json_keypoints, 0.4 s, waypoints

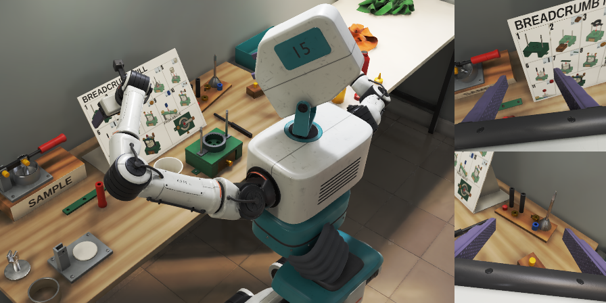R 611 -385 142, 65 63 -43, 70 -71 2, 128. L 562 285 253, 64 -3 -76, -5 -100 0, 88. Base. Camera -630 963 1231, 55 -54 -64, -69 -73 2
{"right": {"points": [532.9, -461.0, 193.3, 558.8, -332.7, 140.8, 662.7, -438.1, 143.2]}, "left": {"points": [484.7, 288.6, 344.7, 559.3, 231.1, 252.8, 564.7, 339.0, 253.3]}, "base": [0.0, 0.0, 0.000]}

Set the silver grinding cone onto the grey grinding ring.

{"right": {"points": [590.7, -385.7, 213.0, 633.5, -272.5, 140.8, 698.3, -404.4, 123.8]}, "left": {"points": [484.7, 288.8, 344.7, 559.3, 231.2, 252.8, 564.8, 339.1, 253.1]}}
